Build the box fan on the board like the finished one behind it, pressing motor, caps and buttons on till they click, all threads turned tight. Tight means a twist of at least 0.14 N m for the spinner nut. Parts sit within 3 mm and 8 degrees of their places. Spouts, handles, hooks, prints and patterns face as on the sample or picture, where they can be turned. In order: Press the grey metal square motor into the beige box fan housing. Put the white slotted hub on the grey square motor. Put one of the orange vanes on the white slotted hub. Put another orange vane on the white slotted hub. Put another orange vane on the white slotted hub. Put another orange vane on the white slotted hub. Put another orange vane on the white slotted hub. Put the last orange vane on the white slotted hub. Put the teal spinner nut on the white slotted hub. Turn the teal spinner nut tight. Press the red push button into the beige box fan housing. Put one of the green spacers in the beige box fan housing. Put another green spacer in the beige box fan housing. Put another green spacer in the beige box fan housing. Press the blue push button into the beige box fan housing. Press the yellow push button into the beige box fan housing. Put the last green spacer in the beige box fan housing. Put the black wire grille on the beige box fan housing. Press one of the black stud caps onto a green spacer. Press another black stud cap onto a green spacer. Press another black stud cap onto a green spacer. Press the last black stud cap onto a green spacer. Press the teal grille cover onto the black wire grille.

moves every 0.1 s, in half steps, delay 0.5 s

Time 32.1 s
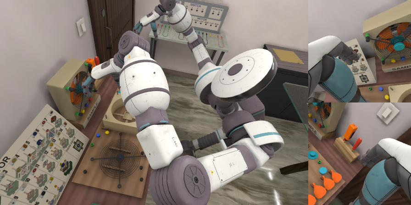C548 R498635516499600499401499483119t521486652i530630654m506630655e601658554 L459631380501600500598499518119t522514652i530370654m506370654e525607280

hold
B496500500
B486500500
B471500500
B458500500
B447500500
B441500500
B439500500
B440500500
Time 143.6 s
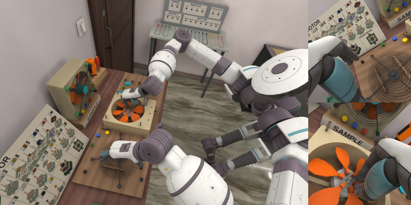C548 R480695414497600507407495536000t521544653i524570655m509556578e556630505 L484669318500600500599500483119t522514652i530370654m506370654e600643246

Rt501496500i499504500
Ri499503501
Rt501496501
hold
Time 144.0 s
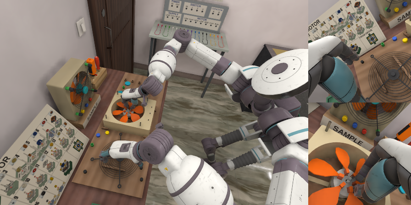C548 R480695414497600507407495536002t521541653i524572655m509556578e556630505 L484669318500600500599500483119t522514652i530370654m506370654e600643246

hold
hold
Ri499503501
hold
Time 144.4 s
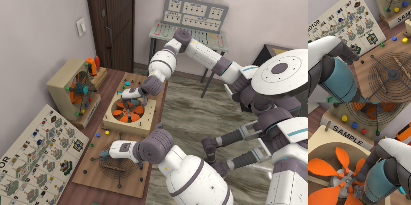C548 R480695414497600507407495536005t521540652i524574654m509556578e556630505 L484669318500600500599500483119t522514652i530370654m506370654e600643246

R499500502
R501500507t502496502
R501496512
R499490511
R499478506t499500500i500500501m500500501
R501464503t499503499i500499500m500501504
R497448510501492498500t499500499i500502499m500498508
R489436526499478497500t499496500i499506499m500498510e530480535
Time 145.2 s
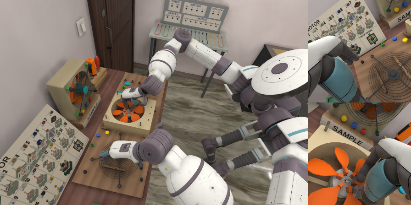C548 R480695415497600507407495536006t522539653i524575655m509556578e556630505 L484670317500600500599500483119t522514652i530370654m506370654e600643246

R480438544498468499500t500491500i499510500m500499505e541486552
R475452559497464501500t500491500i499510500m500500503e545500558
R472468564496464498500m500500503e546512561
R471484566496466498500e545520558
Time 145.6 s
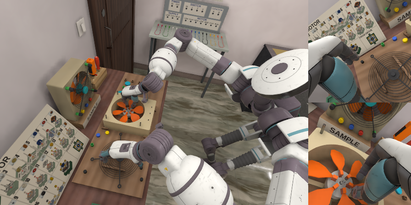C548 R480691416497600506407495535009t522537654i523576656m509556579e558629507 L484670318500600500599500483119t522514652i530370654m506370654e600643246

R470496565496466498500m499500503e541524552
R470506565496464498500m499500502e536528545
R471514564496464498500m500500502e530528538
R474522561496464498500e530528535
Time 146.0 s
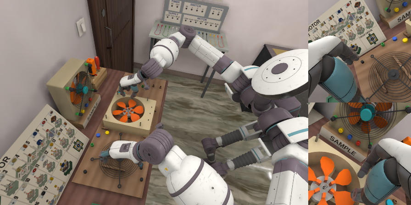C548 R477678425497600506401496516019t521530653i523585655m509555588e565626516 L484669318500600500599500483119t522514652i530370654m506370654e600643246

R476532557496466498500
R476542553498466499500
R479554546498464499500
R483564538499464497500
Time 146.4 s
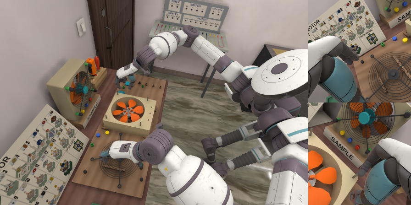C548 R471677438498600503401498489023t521527653i522588655m508554592e573631527 L484670317500600500599500483119t522514652i530370654m506370654e600643246

R486570529499466497500
R491570518498470499500e496526500
R496564509498478499500
R498548504498488499500
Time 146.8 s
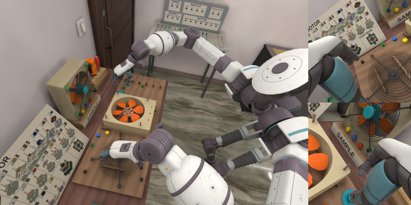C548 R465683451498600501407499464023t521527653i522588655m509554593e578637533 L484669318500600500599500483119t522514652i530370654m506370654e600643246

R500528500
R500510500500498500500
R500500500
hold
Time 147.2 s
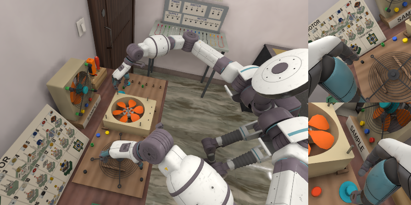C548 R462697457499600500419500442023t521527653i522588655m509554593e578644534 L484670318500600500599500483119t522514652i530370654m506370654e600643246

hold
R496510503
R493518505
R493524505
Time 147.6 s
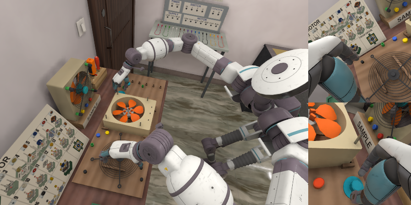C548 R462705458500600500422500437023t521527653i522588655m509554593e578647534 L484669318500600500599500483119t522514652i530370654m506370654e600643246

R497522501
R500514500
R500504500
hold
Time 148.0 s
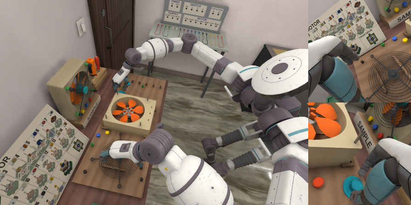C548 R462706458500600500422500437023t521527653i522588655m509554593e577647533 L484669317500600500599500483119t522514652i530370654m506370654e600643246

Rt500502500i500498500
Rt500506500i500495500
Ri500495500
Rt500505500i501494500
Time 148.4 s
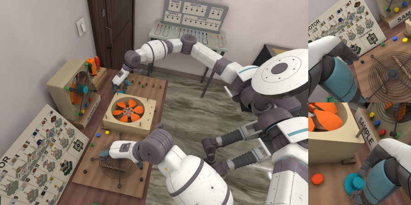C548 R461709459500600500422500437023t521527653i522588655m509554593e577649533 L484670318500600500599500483119t522514652i530370654m506370654e600643246

Rt500504500i501494500
Rt500504499i501495499m500500499
Rt500505498i500495498m500500497
Rm500500496
Rt501506499i501494499m500500496
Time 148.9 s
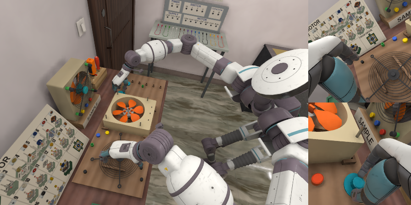C548 R461709459500600500422500437016t522532653i523584655m509554593e577649533 L484670318500600500599500483119t522514652i530370654m506370654e600643246

Rm500500496
Rt501506499i501494499m500500496
R500498500t500508498i501493498
R500482500t500509498i501492498m500500497
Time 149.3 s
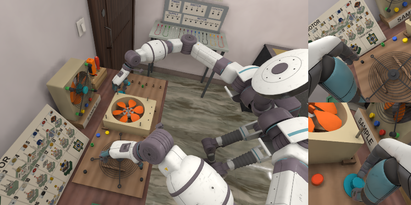C548 R461709459500600500422500437012t522535653i523580654m509554591e577649533 L484669317500600500599500483119t522514652i530370654m506370654e600643246

R501460498500496500500t500509498i501491498m500500497e496480496
R502430492500484500500t501510498i501490498m500500497
R504410487500472500500t501506499i501494499m500500497
R509408478501466498500t501505499i501495499m500501497
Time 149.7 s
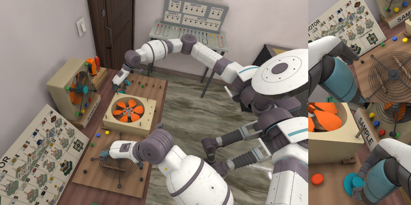C548 R461709459500600500422500437011t522536653i524579654m509555586e577649533 L484669318500600500599500483119t522514652i530370654m506370654e600643246

R512412468501464498500t501507498i501494498e478474478 Le500498500
R515422456500464500500t501509498i501492498m500501498e477474475
R520432447500464500500t501510498i501491498e474476471
R522444437501464498500t501511497i501489497
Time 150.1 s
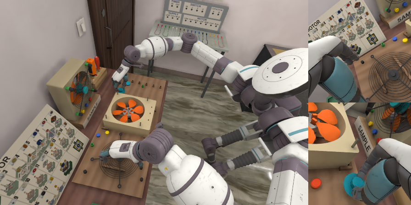C548 R461698458500600500427499431010t521536653i523579655m509555582e577646533 L484669318500600500599500483119t522514652i530370654m506370654e600642246

R523456431499466497500t502512497i502488496
R525472428498466499500
R524482425500464500500t501513497i502487497e470494462
R529492420501464498500t501509498i501491498e464494455
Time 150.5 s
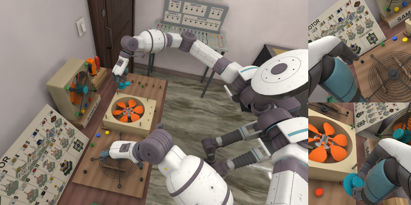C548 R464681450499600500448499415011t521536653i523579654m509556579e573641528 L484670317500600500599500483119t522514652i530370654m506370654e600643246

R530500417499464497500t501507499i501493499e466498456 Le500504500
R530516417498464499500t501505499i501495499e466506456
R527532419498466499500t501506499i501494499e466518456
R522546433500470500500e469522460
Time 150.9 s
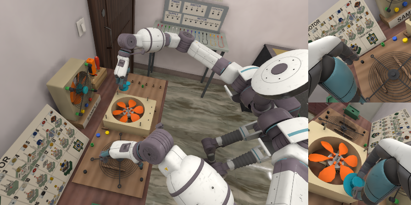C548 R469672435499600499472499404010t522536653i524578654m509556579e566639521 L484670317500600500599500483119t522514652i530370654m506370654e600643246

R518554451500474500500e476522468
R512548472498482499500m500500501
R504536491498492499500
R500520500
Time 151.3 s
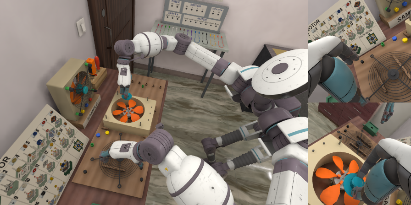C548 R476674417499600499498499400011t522536653i523579655m509556579e559638512 L484670317500600500599500483119t522514652i530370654m506370654e600643246

hold
hold
hold
hold
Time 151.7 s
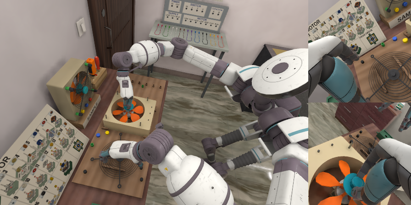C548 R479684408500600499515499401011t522536653i523579655m509556579e554643505 L484669317500600500599500483119t522514652i530370654m506370654e600643246

R500502500
R497504501500500496500
R494508499501500494500
R494510499
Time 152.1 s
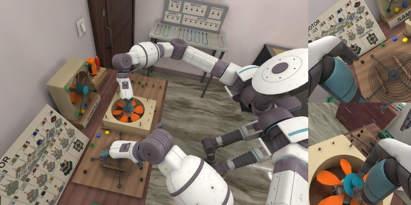C548 R479685408500600499515499401011t522536653i523579655m509556580e554644505 L484669317500600500599500483119t522514652i530370654m506370654e600643246

R498512499
R502510501
R502510501
R500510500
R500510500
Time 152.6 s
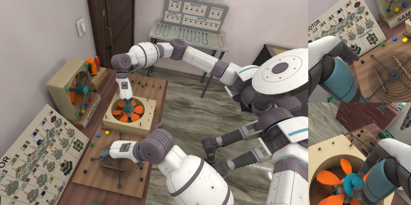C548 R478686408502600499515499401011t522536653i523579655m509556580e553645504 L484669318500600500599500483119t522514652i530370654m506370654e600643246

R500506500
hold
Rt501506499
hold
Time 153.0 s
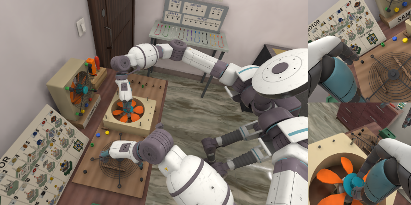C548 R478689408503600500515499401011t522536653i523579655m509556580e553646504 L484669318500600500599500483119t522514652i530370654m506370654e600643246

hold
R499500502500536500500e522486533
R501500503502574501500t501509498i501491497
R504500504501584503500t501514496i501488496
R504502502501578503500t502516495i502485495m500500499e540464549
R502502501501574503500t504518495i503481494
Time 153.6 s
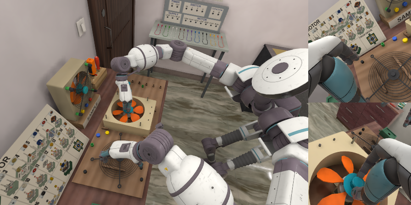C548 R478690408503600500515499401011t522536653i523579655m509556580e553647504 L484670317500600500599500483119t522514652i530370654m506370654e600643246

R502502501501572503500t504520494i503479493
R504500502501572503500t505523493i504477492
R504502500501570503500t505525492i504476492
R503502499501574503500e496500496
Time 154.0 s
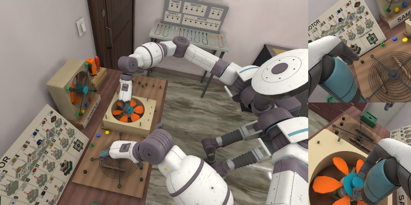C548 R478690409502600500474500403010t520536653i523579655m509556580e559643513 L484669318500600500599500483119t522514652i530370654m506370654e600643246

R503500499504578502500
R503502499504582502500
R504502497504590502500
R501502498503598499500e458472432
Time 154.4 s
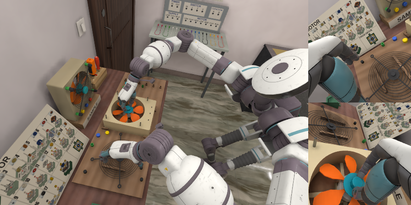C548 R478690409501600499429500430009t520537653i523578654m509556579e564635518 L484670317500600500599500483119t522514652i530370654m506370654e600643246

R501502498503602499500
R500502496504604500500e450478408
R500502496504604500500
R500502496504604500500e456468391
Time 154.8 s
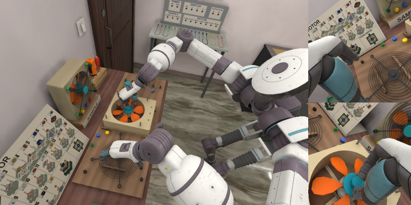C548 R479690409500600499402500479009t521537653i523578654m509556579e562634515 L484669318500600500599500483119t522514652i530370654m506370654e600643246

R499502497503604499500e470430385
R499502497503606499500e480416378
R496502498505606498500e486434384
R496502498504596497500t504518495i502484495e489462405
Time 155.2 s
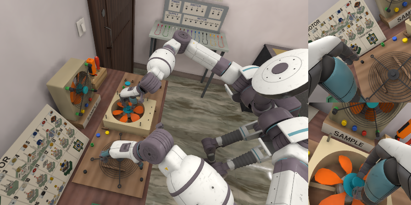C548 R479690409500600499413501550009t520537653i524577654m509556579e553630500 L484669318500600500599500483119t522514652i530370654m506370654e600643246

R496502500503558499500t502505499i501495499
Rt500499500i500500499
Ri500500499
Rt501500500i500501500
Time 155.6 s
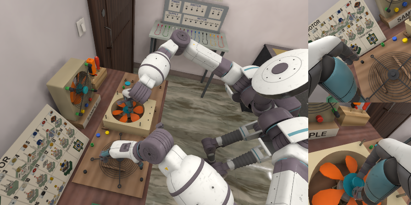C548 R480690409500600498473501596009t520537653i524577654m509556579e547618477 L484669317500600500599500483119t522514652i530370654m506370654e600643246

Rt502500500
Rt502498500i500503501
Rt503495500i499505500m500499505
Rt503495500i499506500m500498509
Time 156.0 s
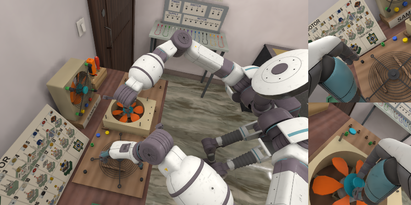C548 R480690408500600500517500599011t519535653i523578655m509556579e545614465 L484670317500600500599500483119t522514652i530370654m506370654e600643246

Rt502498500i499506500m500498509
Ri500503500m499500507
Rt500501500m499501505
Ri500499500m500500503
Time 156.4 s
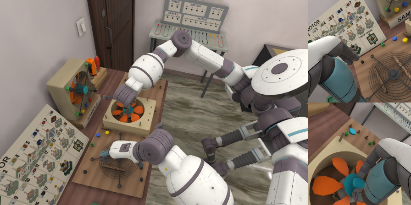C548 R479690409500600500517500599014t519533653i523580655m509556579e545614465 L484669317500600500599500483119t522514652i530370654m506370654e600643246

Rm500500503
hold
hold
R500492500500486500500
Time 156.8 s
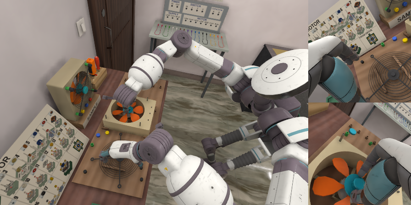C548 R479691409500600500517500599020t521529653i522586655m509554589e545614465 L484670318500600500599500483119t522514652i530370654m506370654e600643246

R500486500500466500500e512478517
R500488500500436500500e521470539
R500494500498410499500e530470566
R501500503498398499500
R501500503497396501500e531510603
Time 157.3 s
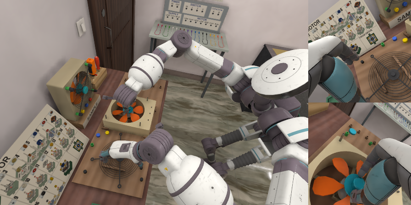C548 R479690409500600500517500599019t521530653i523586655m508554593e545614465 L484669318500600500599500483119t522514652i530370654m506370654e600643246

R500502500497394501500e529550622
R497500501497394501500e531566622
R498500504496396500500
R498498504496396500500e546540601
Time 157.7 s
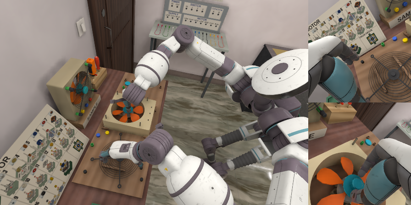C548 R479688408501600500473500596019t521530653i523586655m508554593e549609472 L484669317500600500599500483119t522514652i530370654m506370654e600643246

R499500502496402500500
R499500502496410500500e536536567
R499502502496418500500
R497500501496426498500
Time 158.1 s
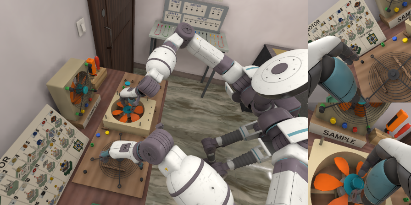C548 R479689408501600501413500550019t521530653i523586655m508554593e555616495 L484670317500600500599500483119t522514652i530370654m506370654e600643246

R497500501496430498500e511526523
R499502502496430498500
R497498501496430498500e494550508
R498500499496430498500
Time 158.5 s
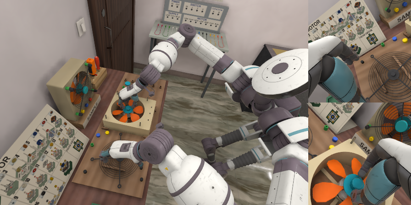C548 R479688408500600502402501480019t521530653i523586655m508554593e563623512 L484669318500600500599500483119t522514652i530370654m506370654e600643246

R498502499496428498500
R498502499497424496500
R500500500499422497500
R500502500499414497500
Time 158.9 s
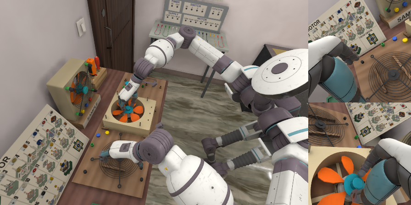C548 R479688408500600501426501432019t521530653i523586655m508554593e565629517 L484669318500600500599500483119t522514652i530370654m506370654e600643246

R498502499499406497500e447526422
R499502497499400497500
R499500497502398496500e443500391
R500504496502414496500e458488405
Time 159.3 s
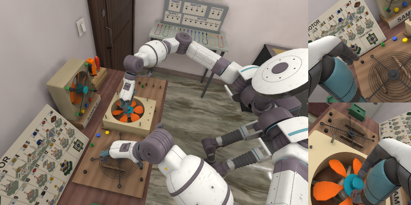C548 R479688409499600501471500404019t521530653i523586655m508554593e561640514 L484670318500600500599500483119t522514652i530370654m506370654e600643246

R502508496502440496500
R502510501503468499500
hold
hold
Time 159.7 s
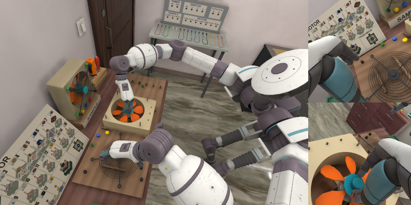C548 R479689409499600499537500407019t521530653i523586655m508554593e551646500 L484670318500600500599500483119t522514652i530370654m506370654e600643246

R500500500501500498500
Rt500504500i500496500
Rt500505500
Ri501495500
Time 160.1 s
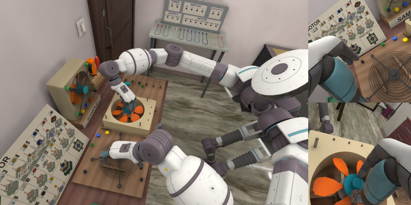C548 R479690408500600499575500434019t521530653i523586655m508554593e544646485 L484670317500600500599500483119t522514652i530370654m506370654e600643246

Rt500504500i501495500
Rt500504500
Rt500499500i500499500
Rt501509497i501490497m500500498
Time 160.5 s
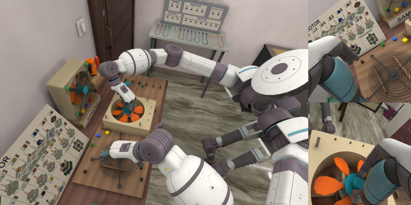C548 R479690408500600500576500435018t521531653i523585655m508554593e544646485 L484669318500600500599500483119t522514652i530370654m506370654e600643246

Rt502519494i503481494m500499496
Rt502525492i504476491
R500500500500502500500m500500496
R500500500502530501500i504476492m500500496e513494531
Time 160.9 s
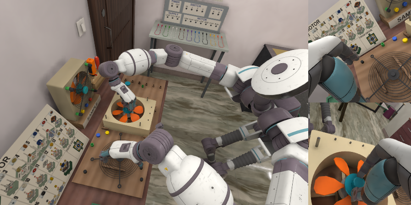C548 R479690408500600500576500435012t521535653i523580655m508554593e544646485 L484670317500600500599500483119t522514652i530370654m506370654e600643246

R499500502502570501500m500500496
R501500503500596500500i503477492m500500496e547492599
R500500504499602502500
R501500503499598502500t505524493m500500496e559484597
R501500503496592503500
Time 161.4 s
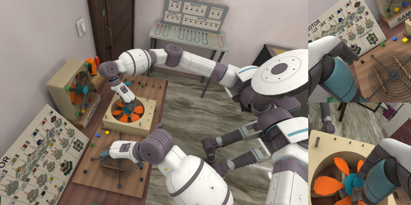C548 R479690408500600500574500433009t521537653i524578654m509554588e544646485 L484670317500600500599500483119t522514652i530370654m506370654e600643246

R499500502496586503500m500501497e548470564
R501502503499578502500
R501502503499574502500
R499502502499572502500m500501498e527456522
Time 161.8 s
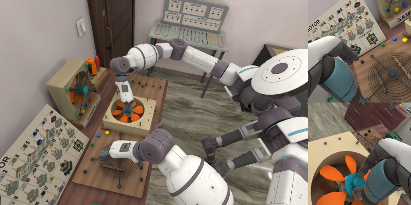C548 R479690408501600502515502401008t520537652i524578654m509554583e552643502 L484669318500600500599500483119t522514652i530370654m506370654e600643246

R501502503501570503500
R501502503501568503500e508474502
R502502501501570503500e495514497
R500502500502576501500e483532489
